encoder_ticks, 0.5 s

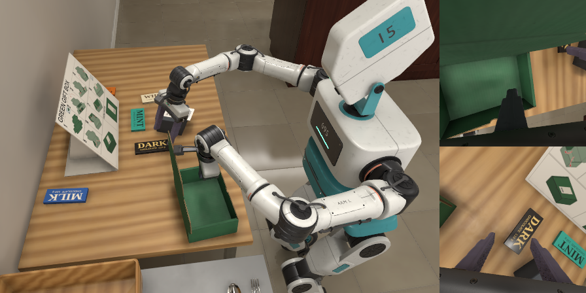R joints 92 41 -85 76 -100 83 3, 628 -275 100, 29 -1 -96, 51 -85 16, 78. L joints 97 16 -88 78 -77 77 -112, 514 -38 126, 3 -34 -94, 9 -94 34, 0. Torso joints 277. Base. Camera 623 712 1018, -15 -69 -71, -98 17 4
3097,2510,1084,2908,910,2996,2080,78,3152,2227,1049,2937,1174,2924,772,0,277,0,0,2048

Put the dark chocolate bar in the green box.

3075,2502,1088,2811,908,2953,2348,78,3149,2227,1048,2938,1172,2922,771,0,279,0,0,2048
